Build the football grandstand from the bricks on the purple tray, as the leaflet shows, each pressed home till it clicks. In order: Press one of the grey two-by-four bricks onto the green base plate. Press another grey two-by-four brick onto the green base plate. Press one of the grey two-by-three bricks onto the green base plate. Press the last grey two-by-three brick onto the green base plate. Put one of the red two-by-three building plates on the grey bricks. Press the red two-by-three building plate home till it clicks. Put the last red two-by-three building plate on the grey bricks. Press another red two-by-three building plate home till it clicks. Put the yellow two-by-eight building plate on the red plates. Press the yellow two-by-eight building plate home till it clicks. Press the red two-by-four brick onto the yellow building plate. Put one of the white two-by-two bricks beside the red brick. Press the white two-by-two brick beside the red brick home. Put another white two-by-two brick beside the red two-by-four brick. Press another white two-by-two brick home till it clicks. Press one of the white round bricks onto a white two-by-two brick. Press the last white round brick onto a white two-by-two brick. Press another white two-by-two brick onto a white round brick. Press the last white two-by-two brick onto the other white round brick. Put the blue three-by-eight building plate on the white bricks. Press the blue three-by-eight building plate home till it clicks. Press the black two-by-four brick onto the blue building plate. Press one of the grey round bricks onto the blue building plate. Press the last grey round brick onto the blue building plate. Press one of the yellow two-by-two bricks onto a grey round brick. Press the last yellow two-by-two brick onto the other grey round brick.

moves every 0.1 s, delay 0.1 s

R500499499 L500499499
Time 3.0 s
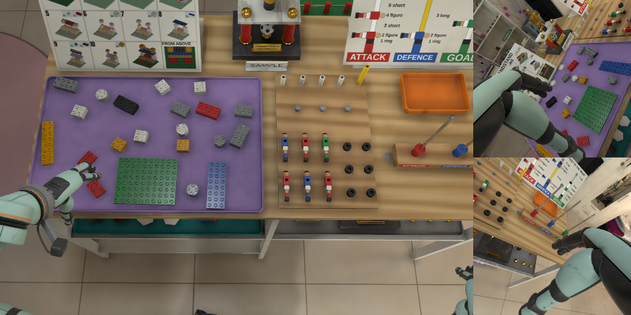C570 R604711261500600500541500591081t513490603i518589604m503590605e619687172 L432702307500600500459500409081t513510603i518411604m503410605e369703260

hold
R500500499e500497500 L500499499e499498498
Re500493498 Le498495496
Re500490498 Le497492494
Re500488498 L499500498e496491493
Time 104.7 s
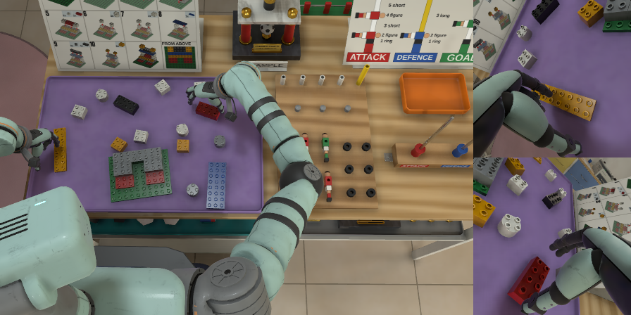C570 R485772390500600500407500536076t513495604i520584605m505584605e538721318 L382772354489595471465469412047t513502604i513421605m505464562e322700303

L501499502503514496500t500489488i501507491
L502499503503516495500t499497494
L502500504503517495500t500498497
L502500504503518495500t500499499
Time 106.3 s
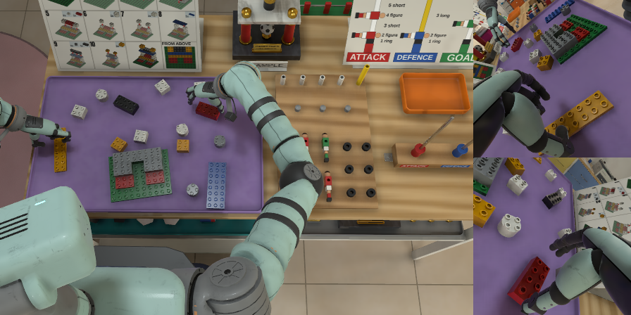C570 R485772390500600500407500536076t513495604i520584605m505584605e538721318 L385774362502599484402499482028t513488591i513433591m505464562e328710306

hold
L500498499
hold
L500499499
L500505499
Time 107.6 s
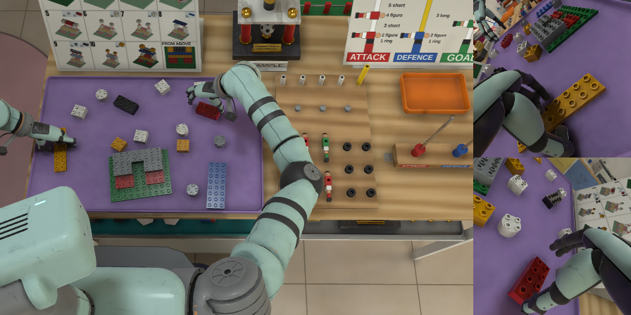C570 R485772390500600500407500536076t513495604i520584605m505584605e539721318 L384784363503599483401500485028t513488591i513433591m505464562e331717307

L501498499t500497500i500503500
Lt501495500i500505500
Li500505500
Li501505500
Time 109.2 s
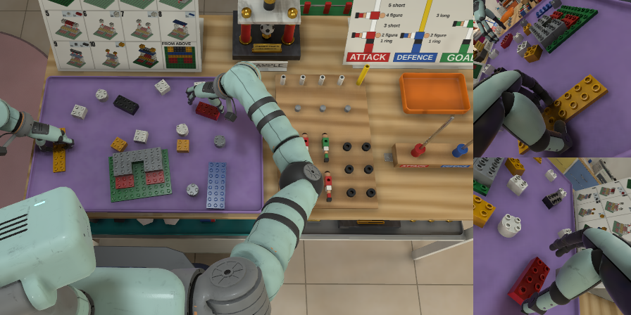C570 R485772390500600500407500536076t513495604i520584605m505584605e538721318 L384784362503599484401500485016t514482591i514443592m505463558e331716307

L501495499
L501490499
L504486498499497500500t499497498m500500498
L509484496499492500500
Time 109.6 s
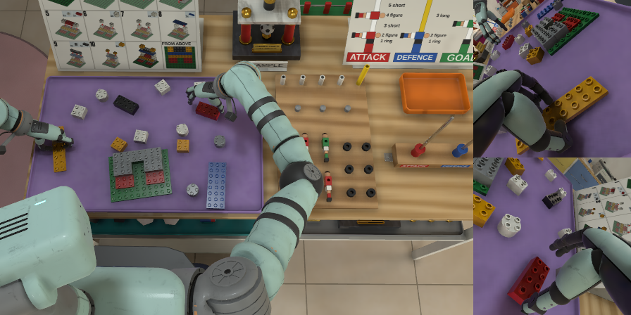C570 R485772390500600500407500536076t513495604i520584605m505584605e538721318 L385782363503599483401500484016t514482591i515443592m505463555e331715307

L515484495499488500500
L519486494498484500500m500499499
L521488494498482499500
L522489494498482498500
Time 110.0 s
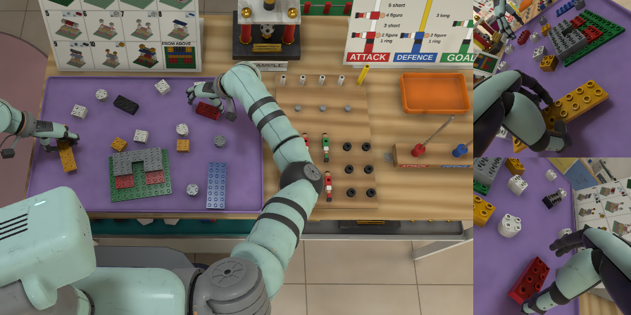C570 R485772390500600500407500536076t513495604i520584605m505584605e539721318 L391776361505598482406499467016t514482591i514442592m505463554e328711305

L522490493498482498500
L522490493499481499500
L522492493499481499500
L522493492498481498500
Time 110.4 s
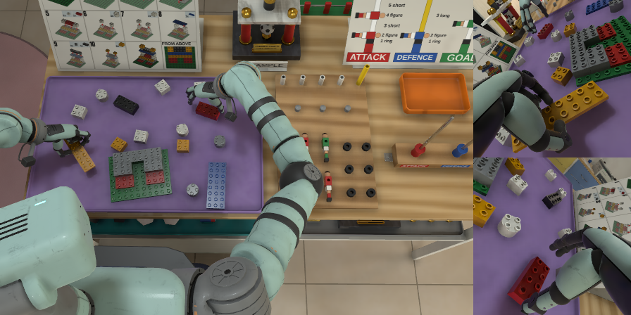C570 R485772390500600500407500536076t513495604i520584605m505584605e538721318 L401772358512598482419499442016t514481591i514442592m505462553e326708305

L523493492498481498500
L523493493499481498500
L522493493499481498500
L522494493499481498500
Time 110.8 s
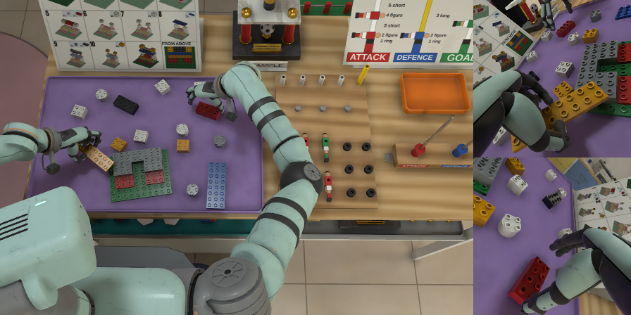C570 R485772390500600500407500536076t513495604i520584605m505584605e538721318 L411770356520597485439500421016t514481591i514442592m505462553e327709306

L523495493499481498500
L523495493500481498500
L522496493500481498500
L522497493499481498500
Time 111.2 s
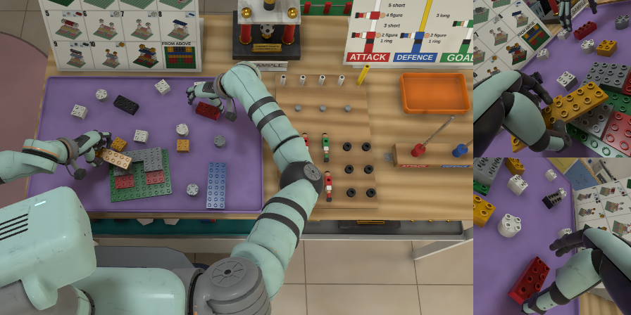C570 R485772390500600500407500536076t513495604i520584605m505584605e538721318 L422768353527596491468500405016t514481591i514442592m505462553e333719307

L523497492500481498500
L522498492500481498500
L521500493500482498500
L520501493500484499500e530522502
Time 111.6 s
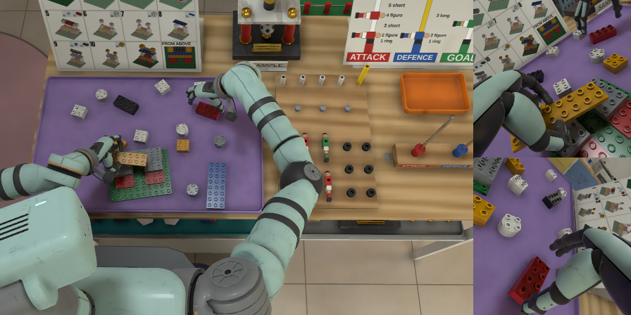C570 R485772390500600500407500536076t513495604i520584605m505584605e538721318 L432767350532595499496500400016t514481591i514442592m505462553e343731308

L516503494500487499500e526518501
L512505495501490499500e521515498
L507507497501494500500
L503508498500497500500
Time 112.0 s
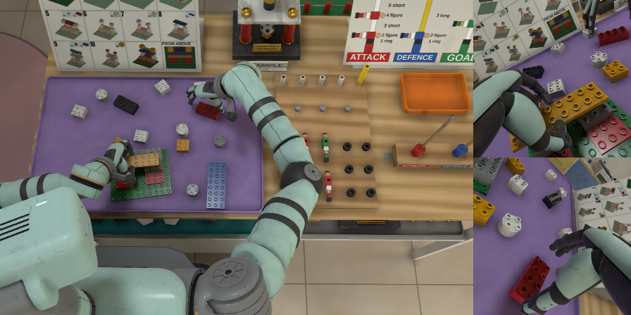C570 R485772390500600500407500536076t513495604i520584605m505584605e538721318 L439770348533594505515500401016t514481591i514442592m505462553e355740308

L500505498
hold
hold
hold
L500503499500501498500
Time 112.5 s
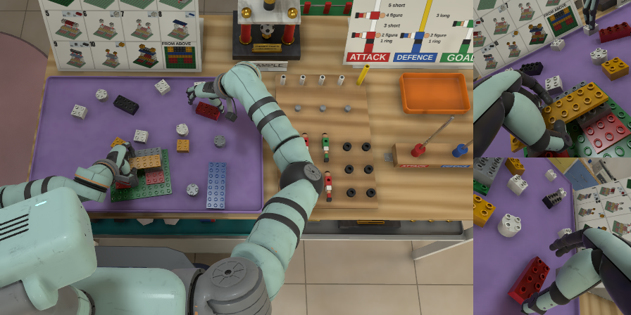C570 R485772390500600500407500536076t513495604i520584605m505584605e538721318 L439772348533594505516500401017t514481591i514442592m505462553e356742307

L500507499500502495500
L500508499500501495500
L499507499500501497500
L499504499
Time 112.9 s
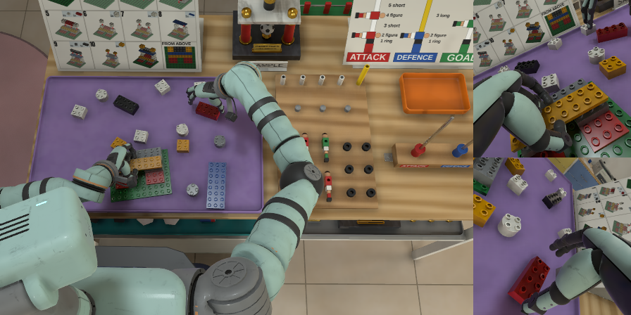C570 R485772390500600500407500536076t513495604i520584605m505584605e538721318 L440775348538592505515499401017t514481591i514442592m505462553e354742305

L500502499
L500501500
L500501500
L500501499
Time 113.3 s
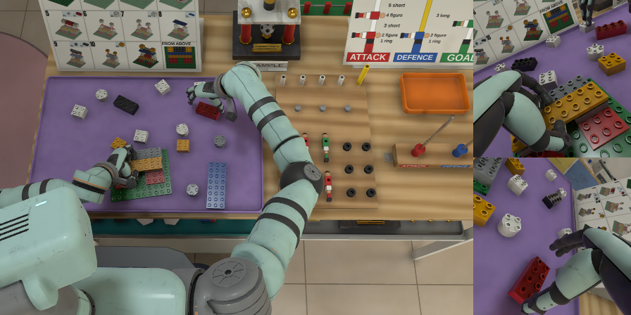C570 R485772390500600500407500536076t513495604i520584605m505584605e538721318 L439777348539592504514499401017t514481591i514442592m505462553e353742304

L500502499
hold
hold
L500499499t499498499i501504499
L500497499t499499500i500502500
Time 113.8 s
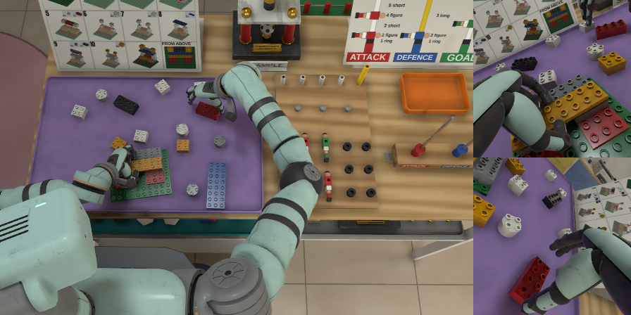C570 R485772390500600500407500536076t513495604i520584605m505584605e538721318 L439777348539592505514499401017t514481591i515442591m505462553e353742304

L500496499t500501500i500499500
L500496499501500500500t500502500
L500496499t500503500i500497500
L500496499t500505500i499494500m500501502
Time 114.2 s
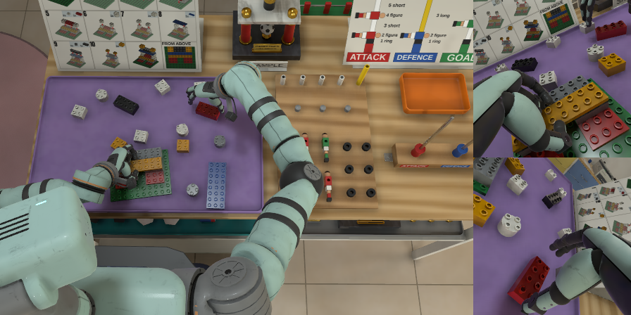C570 R485772390500600500407500536076t513495604i520584605m505584605e538721318 L439776348539592504514499401017t513482591i515442592m505462553e353742304

L500493499t498506500i498492500m500500505
L500489499m500501506e499495506
L500485499m500500505
L499485499t500501500m500500504
